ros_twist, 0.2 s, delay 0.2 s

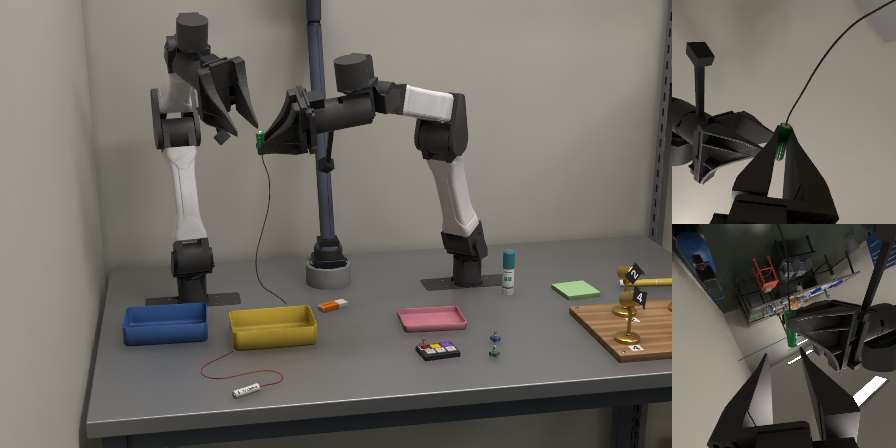R 336 -196 427, 84 47 -28, -42 88 20, 40. L 340 -163 389, 4 -99 -14, 89 10 -45, 13. Camera 2055 -308 776, -94 15 -29, 16 99 -1

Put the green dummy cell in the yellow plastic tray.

right_twist: {linear: {x: 0.090, y: -0.221, z: -0.100}, angular: {x: -0.36, y: 0.28, z: -0.51}}
right_gripper: {position: 0.040}
left_twist: {linear: {x: -0.023, y: -0.020, z: -0.019}, angular: {x: 0.04, y: -0.14, z: -0.08}}
left_gripper: {position: 0.008}
